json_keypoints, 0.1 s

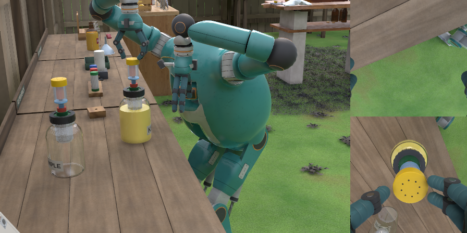R 390 8 325, 0 0 -100, -64 77 0, 46, tips 0 -32 145, 12 31 147, -12 31 146. L 383 302 223, 0 0 -100, -78 -62 0, 126, tips 0 76 145, 12 -74 146, -12 -74 146. Base. Camera 1230 1408 657, -56 -76 -33, -80 60 -2
{"right": {"points": [389.6, 8.0, 445.3, 411.0, -17.0, 325.3, 369.1, 33.8, 325.3], "thumb": [0.0, -31.8, 145.4], "index": [11.5, 31.1, 146.7], "middle": [-11.5, 31.3, 146.5]}, "left": {"points": [382.3, 301.9, 343.2, 325.5, 256.5, 223.0, 439.8, 347.5, 223.5], "thumb": [0.0, 75.7, 145.2], "index": [11.5, -74.3, 146.3], "middle": [-11.5, -73.8, 146.4]}, "base": [0.0, 0.0, 0.000]}

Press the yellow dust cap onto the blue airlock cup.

{"right": {"points": [389.5, 8.2, 453.3, 408.5, -13.9, 333.3, 371.7, 30.7, 333.2], "thumb": [0.0, -27.0, 145.3], "index": [11.5, 29.5, 146.7], "middle": [-11.5, 26.2, 146.5]}, "left": {"points": [382.2, 301.8, 343.3, 325.4, 256.4, 223.1, 439.7, 347.4, 223.6], "thumb": [0.0, 75.6, 145.3], "index": [11.5, -74.2, 146.3], "middle": [-11.5, -73.7, 146.4]}, "base": [0.0, 0.1, 0.000]}
